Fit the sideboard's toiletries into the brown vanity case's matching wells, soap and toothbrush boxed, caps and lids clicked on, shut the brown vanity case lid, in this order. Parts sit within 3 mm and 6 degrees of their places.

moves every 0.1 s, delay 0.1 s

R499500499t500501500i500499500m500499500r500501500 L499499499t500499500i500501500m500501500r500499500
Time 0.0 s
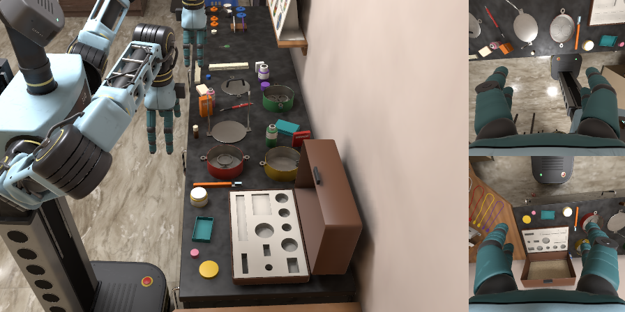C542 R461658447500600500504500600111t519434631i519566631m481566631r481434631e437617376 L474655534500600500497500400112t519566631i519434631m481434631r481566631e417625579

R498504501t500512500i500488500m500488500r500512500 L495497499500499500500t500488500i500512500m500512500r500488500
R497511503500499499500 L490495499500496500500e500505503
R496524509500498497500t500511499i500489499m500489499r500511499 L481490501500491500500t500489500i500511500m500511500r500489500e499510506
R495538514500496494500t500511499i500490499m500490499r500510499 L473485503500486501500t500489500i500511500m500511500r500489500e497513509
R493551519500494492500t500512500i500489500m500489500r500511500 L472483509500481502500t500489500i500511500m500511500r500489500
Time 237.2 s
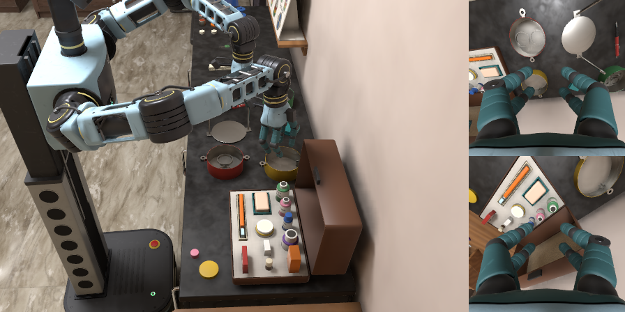C542 R531692475514598489562500579039t519472631i519528631m481528631r481472631e465634427 L507693532500600500509500600041t519528631i519471631m481472631r481528631e453632584

B500518504
B500509502
B500510502
B502522505
B503536508
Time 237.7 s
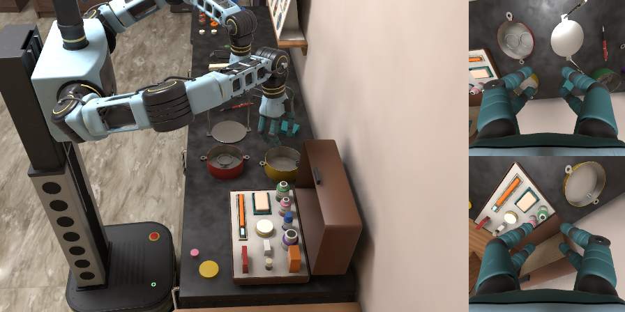C542 R531692483514599490561499580039t519472631i519528631m481528631r481472631e465635438 L506693540500600501508499600041t519528631i519471631m481472631r481528631e451632595

B504548510
B504557512
B504562513
B504564514
B504564514
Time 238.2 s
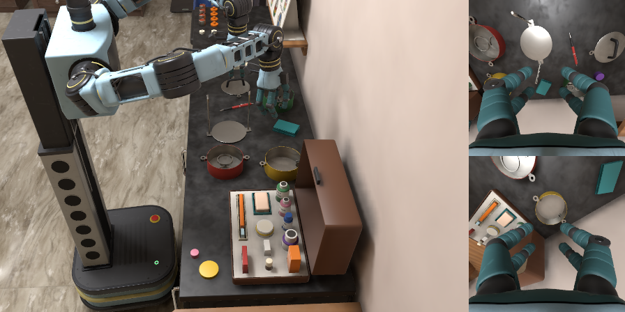C542 R531692518514598490557500582039t519472631i519528631m481528631r481472631e467634467 L503693575500600500504500600041t519528631i519471631m481472631r481528631e447632623

B504561513
B504554512
B504545510
B503534508
R499500495 B501522504
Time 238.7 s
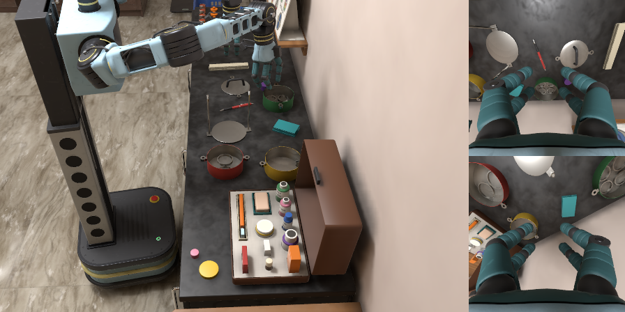C542 R529692553515598490554500584039t519472631i519528631m481528631r481472631e467634500 L498693608500600500499500600041t519528631i519471631m481472631r481528631e440632654

B500510502
B501509502
B504518504
B506532507
B508545510
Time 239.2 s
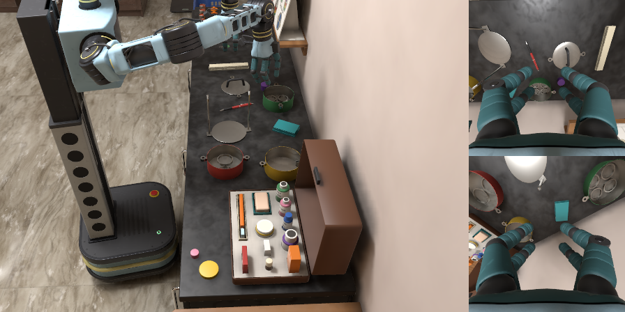C542 R528692560515599492553499585039t519472631i519528631m481528631r481472631e467634510 L497693615500600501498499600041t519528631i519471631m481472631r481528631e438632664

B509555513
B510562514
B510564514
L498499497500500500500 B510564514
B510560514
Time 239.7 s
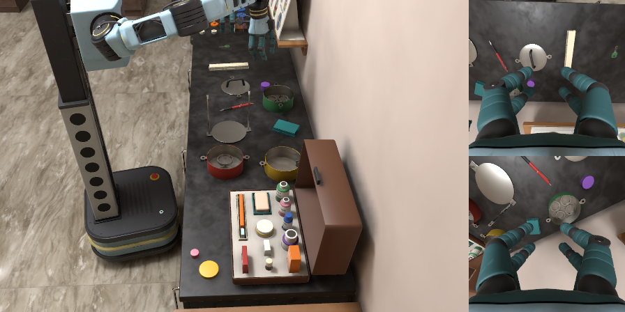C542 R527692600515598492549500587039t519472631i519528631m481528631r481472631e468634542 L493693653500600500494500600041t519528631i519471631m481472631r481528631e432632695

B509555513
B508546511
L499499498 B506535508
B504522505
hold
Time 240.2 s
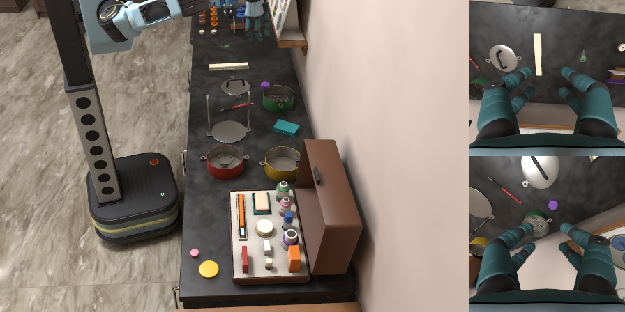C542 R524692632516598492545500589039t519472631i519528631m481528631r481472631e468634573 L489693683500600499489501599041t519528631i519471631m481472631r481528631e426632724

hold
hold
hold
hold
hold
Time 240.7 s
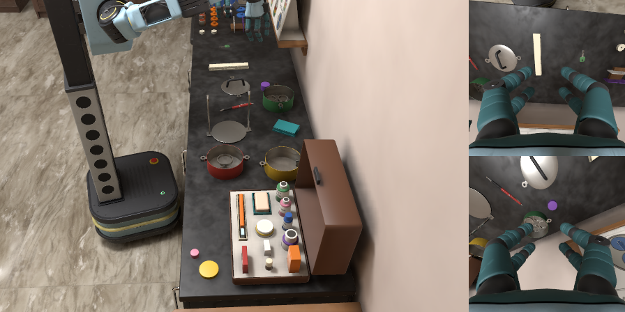C542 R524692630515599493545500589039t519472631i519528631m481528631r481472631e468634575 L489693682500600500489500599041t519528631i519471631m481472631r481528631e425632726

hold
hold
hold
hold
hold
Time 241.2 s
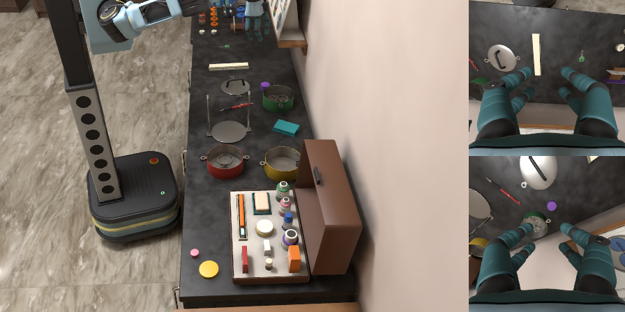C542 R524692631516598492545500589039t519472631i519528631m481528631r481472631e468634575 L489693683500600500489500599041t519528631i519471631m481472631r481528631e425632726

L499501501
L499507499
L501517496
L503533492
L506548489
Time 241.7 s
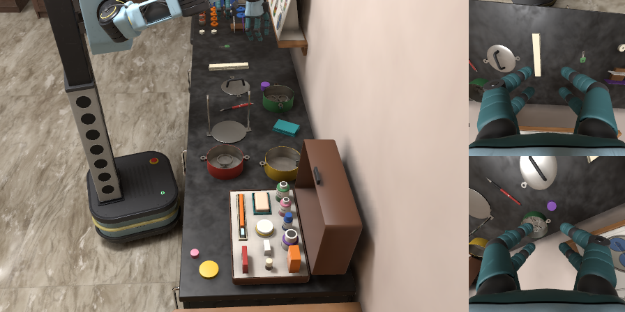C542 R524692631516598492545500589039t519472631i519528631m481528631r481472631e468634575 L489696682500600500489500599041t519528631i519471631m481472631r481528631e426633726

L507560486
L508564485
L507566485
L507566486
L506564487
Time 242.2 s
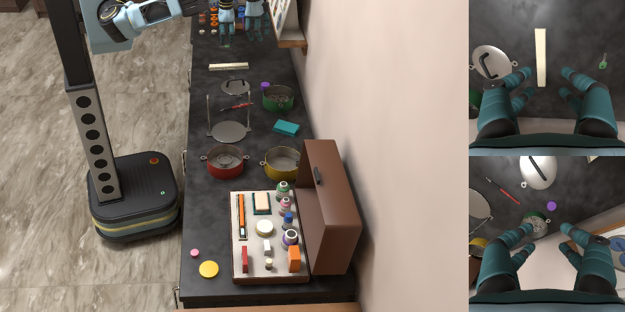C542 R524692631516598492545500589039t519472631i519528631m481528631r481472631e468634575 L493722677499600500489500599041t519528631i519471631m481472631r481528631e432644721

L505557489
L503543493
L501527496
L499513499
L499505500
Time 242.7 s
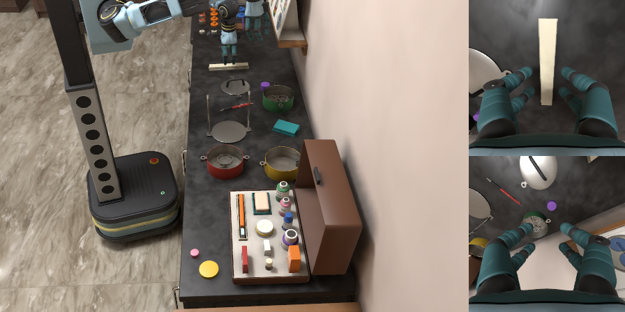C542 R524692631516598492545500589039t519472631i519528631m481528631r481472631e468634575 L495742673500600500489500599041t519528631i519471631m481472631r481528631e436657714

hold
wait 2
L498503501500501500500
L498508501
L498514501
L499516501
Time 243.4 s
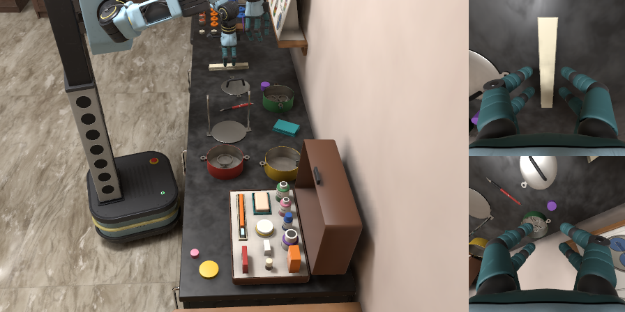C542 R524692631516599492545500589039t519472631i519528631m481528631r481472631e468634575 L495743673500600500490500600041t519528631i519471631m481472631r481528631e436659713

L499514501
L499509501
L499505501
hold
hold
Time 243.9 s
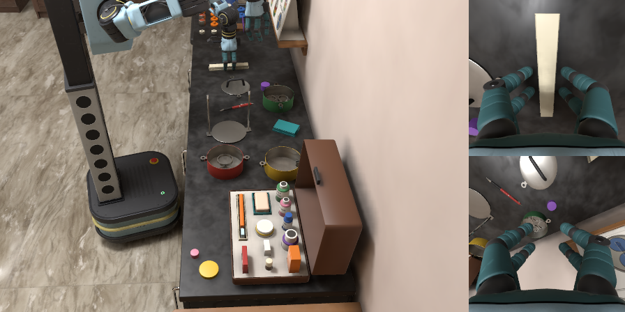C542 R524692631516599492545500589039t519472631i519528631m481528631r481472631e468634575 L495749673500600500490500600041t519528631i519471631m481472631r481528631e436662712

hold
R496506500 Lt500494500i500506500m500506500r500495501
R494516501 Lt500488500i500512500m500512500r500489501
R494533501 Lt500488500i500513500m500512500r500488500
R497547501 Lt500498499i500504499m500504499r500496499
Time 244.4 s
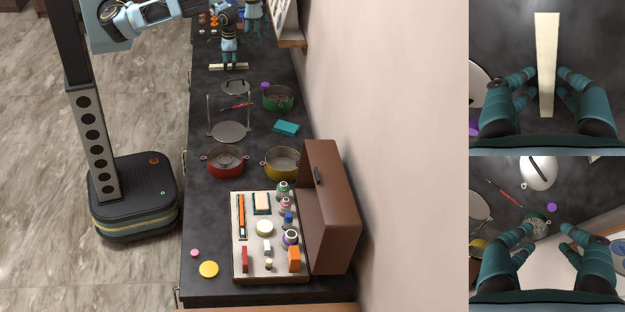C542 R523695631516598492545500589039t519472631i519528631m481528631r481472631e468635575 L495749673500600500490500600026t519520631i519478631m481479631r481522632e436663712

R503558501e509523507 Lt500496498i500509497m500508497r500492497
R509564502500501500500e510527513 Lt500491496i500515494m500514494r500487494
R514565502e510530518 Lt500489496i500516494m500515494r500484494
R517564502e510536521 L498498501t500490497r500485495
R518560501e508536522 L497495501500501500500m500514495r500486495
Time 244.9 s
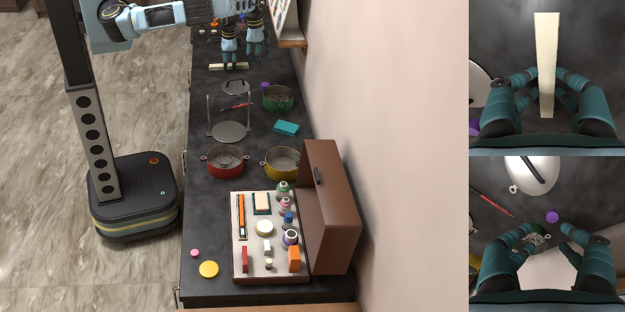C542 R527721632515599492546500589039t519472631i519528631m481528631r481472631e471645578 L495749673500600500490500600020t519518630i519482631m481482630r481518630e436662712

R517554501e506535523 L495489500500503500500
R512540500 L491481500500507500500
R507526500 L487476499500512500500
R502512500 L484473499500517500500
L483474499500521500500
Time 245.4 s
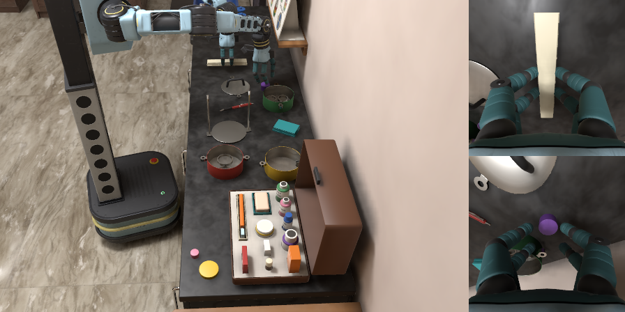C542 R533740632515599492546500589039t519472631i519528631m481528631r481472631e474657585 L493743673500600500500500600020t519518630i519482631m481482630r481518630e436658715

L484476499500523500500
L486478499500523500500
R499499501 L488479498500523501500
L489479497500523501500
L490479497500523501500
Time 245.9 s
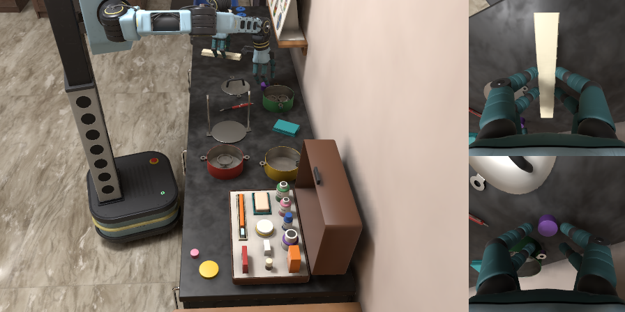C542 R533740632515598492546500589039t519472631i519528631m481528631r481472631e474658585 L487733672500600500532500595020t519518630i519482631m481482630r481518630e434651720

L491479497500523500500
L492478496500523500500
L494476495500523500500
L497475493500522500500
L500474492500521500500
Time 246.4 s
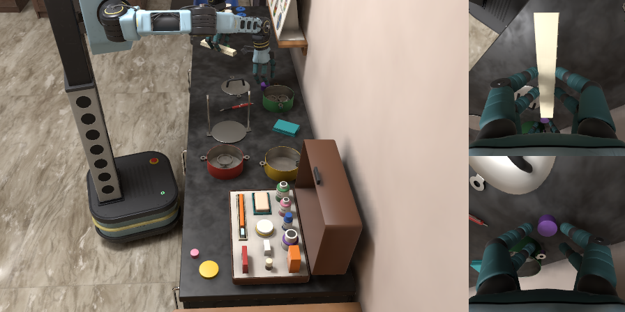C542 R533740632515598492546500589039t519472631i519528631m481528631r481472631e474658586 L484724670500600500562500578020t519518630i519482631m481482630r481518630e432647723

L503478492500517500500
L503484494500512500500
L502491497
hold
L499498500
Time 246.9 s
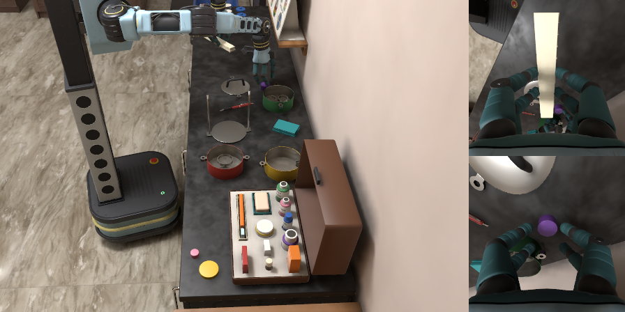C542 R533740632515598492546500589039t519472631i519528631m481528631r481472631e474658586 L485717668500600500577500564020t519518630i519482631m481482630r481518630e432644721

hold
hold
R499504500
R500510500
R500517500
R499521500
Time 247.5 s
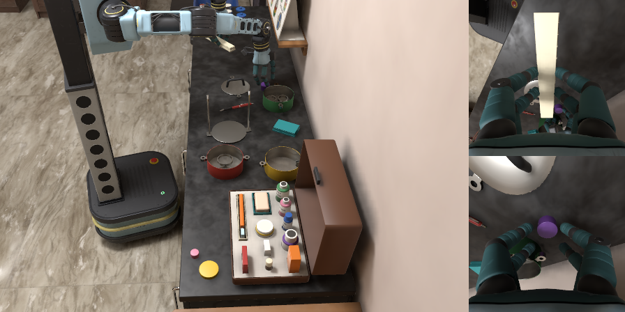C542 R533742632515599492546500589039t519472631i519528631m481528631r481472631e474659586 L485716668500600500577500564020t519518630i519482631m481482630r481518630e432644721

R499519500
R498513500
hold
R498502500
hold
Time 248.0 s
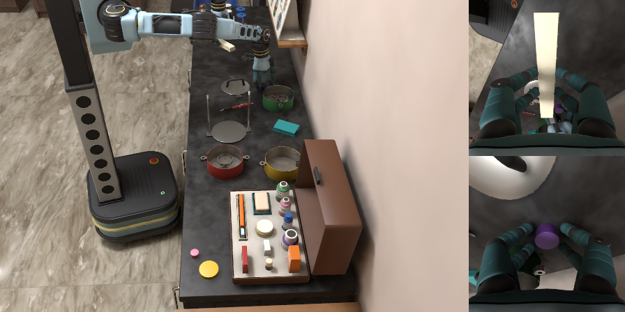C542 R533749632515598492546500589039t519472631i519528631m481528631r481472631e474663588 L485716668500600500577500564020t519518630i519482631m481482630r481518630e432644721

hold
hold
Rt500506500i500495500m500494500r500506500 L499496500500502500500
R499499500500501500500t500512500i500489500m500488500r500512500 L499492500500505500500
Rt500512500i500489500m500488500r500512500 L499486500501510500500
Rt500505500i500492500r500505500 L499481500501514500500
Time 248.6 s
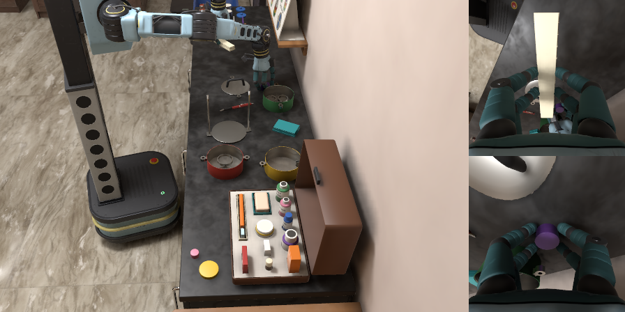C542 R533749632515599492546500589025t519480631i519521631m481521631r481479631e474664588 L485715668500600500579500562020t519518630i519482631m481482630r481518630e432644721

R498499500t500505499i500493499m500493498r500507498 L499478500500518500500
Rt500509496i500488495m500487494r500514494 L499477500500520500500
Rt500513494i500482492m500481491r500520491 L499477501500520500500
Rt500512495m500483493 L499478501500518500500
Rr500516493 L499482500500514500500
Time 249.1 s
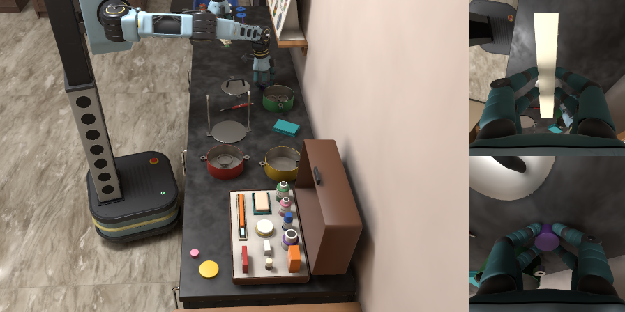C542 R533749632515599492547500588013t519486630i519515630m481515630r481486630e474664588 L486706668500600500592500539020t519518630i519482631m481482630r481518630e431641721

R499498500m500484493 L499487500500509500500
R498493500500500499500t499510496 L499492500500505500500
R497486500500501499500
R494472498500504498500e500480490 Le501502499
R491458497501506497500e499471485 Le500498498
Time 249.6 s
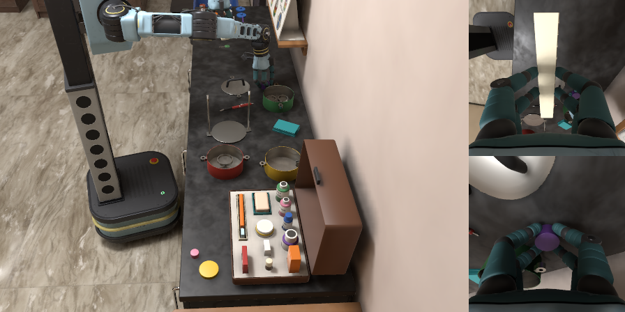C542 R533746632516598492547500588013t519486630i519515630m481515630r481486630e474662587 L486702668500600500596500528020t519518630i519482631m481482630r481518630e431640721

R488446495501509497500e497465480
R485439495501510499500e495464481
R485435495500511501500
R486434495499510503500
R487434495499508505500
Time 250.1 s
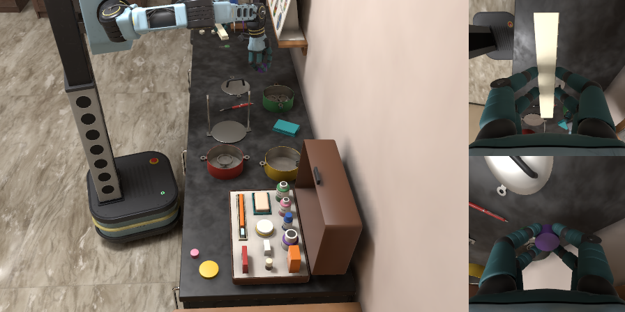C542 R528723630517598491558497581013t519486630i519515630m481515630r481486630e472648579 L486701667500600500596500528020t519518630i519482631m481482630r481518630e431639721

R487435495499506505500e493475496
R486437495499505504500e491475496
R486441496499505501500e491475497
R488453497499505500500
R492468498500504499500
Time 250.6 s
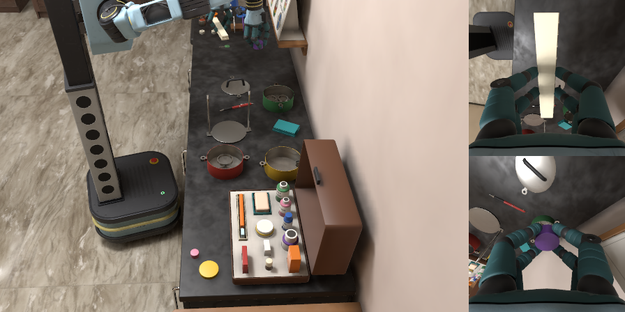C542 R523697628512599489565500576013t519486630i519515630m481515630r481486630e469637575 L486702667500600500596500528020t519518630i519482631m481482630r481518630e431639720

R495483499
hold
hold
hold
hold
hold
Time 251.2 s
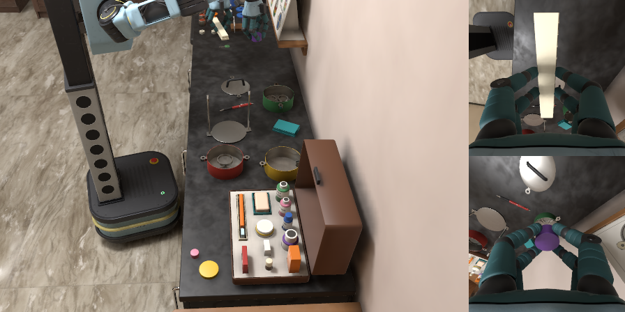C542 R522691627513599489567500574013t519486630i519515630m481515630r481486630e467633573 L486702667500600500596500528020t519518630i519482631m481482630r481518630e431639720

hold
R498499501
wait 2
B500497499
B498489498
R499500500 Li500516494r500487496 B496478496
B493466493
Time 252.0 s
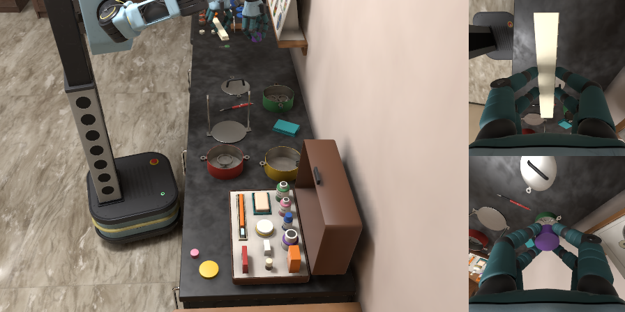C542 R522691626513598488568500574013t519486630i519515630m481515630r481486630e467633572 L486702666500600500596500528020t519518630i519482631m481482630r481518630e431639719

B492455490
L499499495501500500500 B490447489
B489442488
Ri500483492r500515494 L499500500 B488439487
B489439487
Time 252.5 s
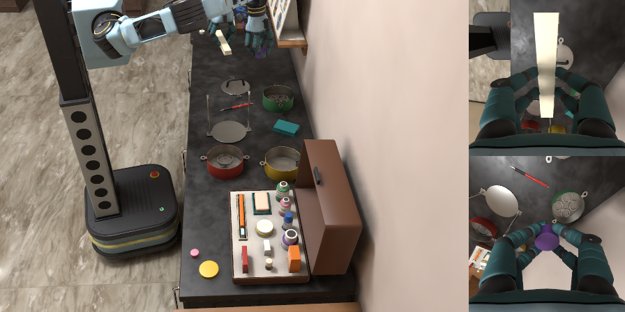C542 R524691593512599488570500571013t519486630i519515630m481515630r481486630e468633545 L490702634500600501597500524020t519518630i519482631m481482630r481518631e436639693

B489442488
B490447489
B491454490
B493464492
B495476495
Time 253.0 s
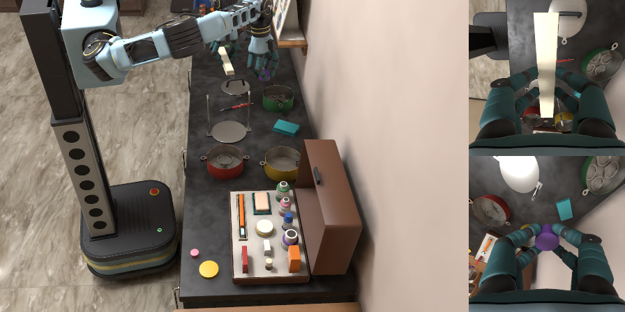C542 R526691559512599488573500568013t519486630i519515630m481515630r481486630e467633512 L493702601500600501598500520020t519518630i519482631m481482630r481518631e442639661

B498488498
B500493499
R499499503 B499488497
B498476495
B497464492
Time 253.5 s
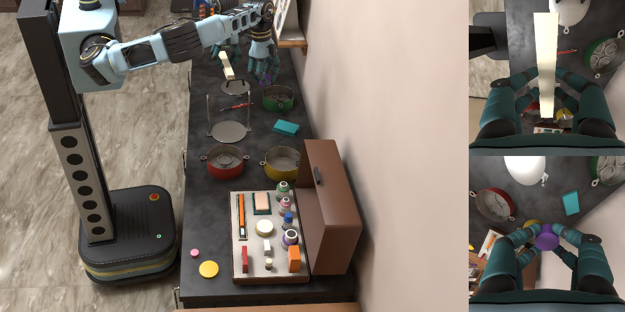C542 R526691552512598487574500567013t519486630i519515630m481515630r481486630e467633503 L494702595500600500598500519020t519518630i519482631m481482630r481518631e444639652

B496454490
B494446488
B494441488
B494439487
B494440487
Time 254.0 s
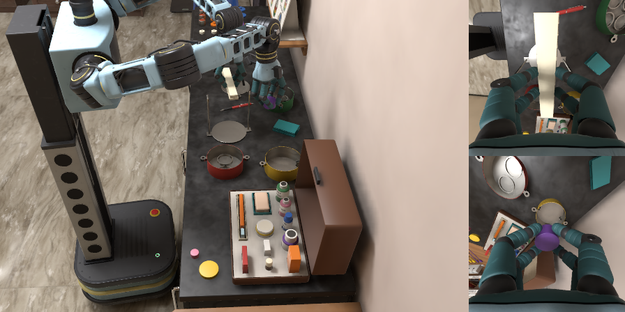C542 R528691518511599487576500565013t519486630i519515630m481515630r481486630e467633475 L497702562500600501599500516020t519518630i519482631m481482630r481518631e449639626

B494443487
B495448489
B496455490
B497465493
B498476495
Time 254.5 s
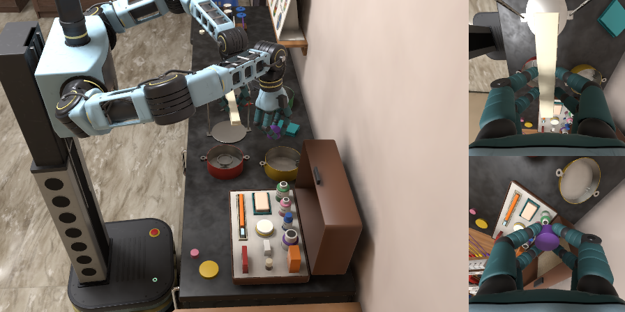C542 R529691484511599487579500561013t519486630i519515630m481515630r481486630e466633444 L500702530500600501599500511020t519518630i519482631m481482630r481518631e454639594

B499488497
B500493498
B500488498
B500476496
B500464493
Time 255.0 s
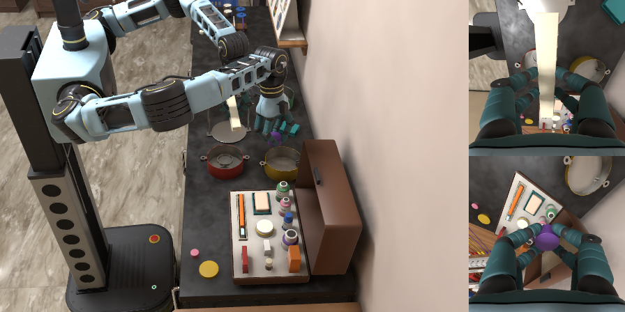C542 R529691478510598486580500561013t519486630i519515630m481515630r481486630e465633434 L501702524500600500599500511020t519518630i519482631m481482630r481518631e456639585

B500454490
B499446489
B499442488
B499440488
B500440488
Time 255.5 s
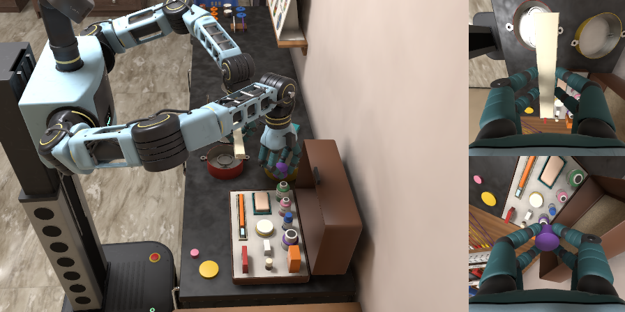C542 R530691445510599486582500558013t519486630i519515630m481515630r481486630e465633408 L504702492500600501600500507020t519518630i519482631m481482630r481518631e461639559

B500443489
B500449490
B499456491
B500466493
B500477495
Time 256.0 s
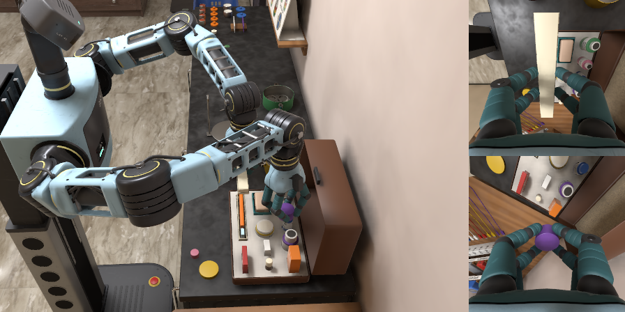C542 R531691412509599486584500554013t519486630i519515630m481515630r481486630e464633377 L506702460500600501600500503020t519518630i519482631m481482630r481518631e466639528

B500489498
hold
hold
hold
hold
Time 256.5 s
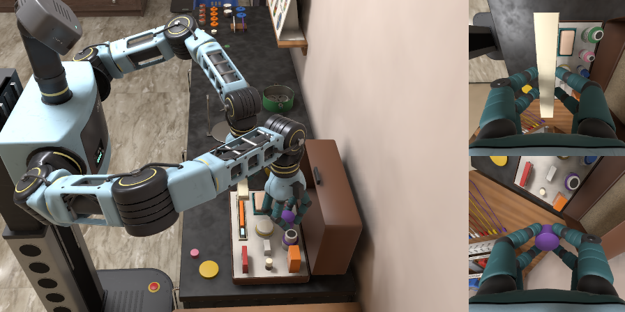C542 R531691409509599486584500554013t519486630i519515630m481515630r481486630e464633370 L506702457500600500600500503020t519518630i519482631m481482630r481518631e466639522

hold
Ri501482491m501484493r501515494
hold
hold
hold
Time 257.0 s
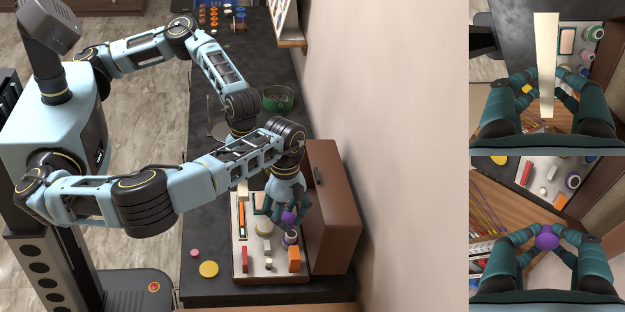C542 R531691408509599486584500554013t519486630i519515630m481514630r481486630e464633370 L506702456500600501600500503020t519518630i519482631m481482630r481518631e467639521

hold
hold
L499507500
L499516501
L499533501
L500546500
